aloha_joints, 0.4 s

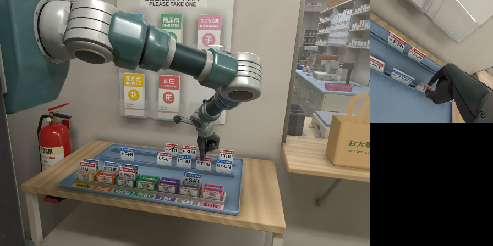R joints 61 61 -95 85 37 -33 66, 576 -341 76, 1 1 -100, 99 -13 1, 2, tips 15 34 124, 16 58 125, 7 43 74, -10 40 66, -21 40 59. Torso joints 833. Base. Camera -476 -450 527, 94 17 -28, 19 -98 3
[1.062, 1.063, -1.661, 1.487, 0.637, -0.580, 1.144, 0.02, 0.015, 0.034, 0.124, 0.016, 0.058, 0.125, 0.007, 0.043, 0.074, -0.010, 0.040, 0.066, -0.021, 0.040, 0.059, 0.833, 0.000, 0.000, 0.000]

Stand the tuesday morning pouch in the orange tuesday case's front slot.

[1.057, 1.060, -1.659, 1.480, 0.632, -0.575, 1.147, 0.00, 0.015, 0.041, 0.125, 0.017, 0.052, 0.126, 0.006, 0.043, 0.074, -0.010, 0.040, 0.067, -0.021, 0.040, 0.059, 0.833, 0.000, 0.000, 0.000]
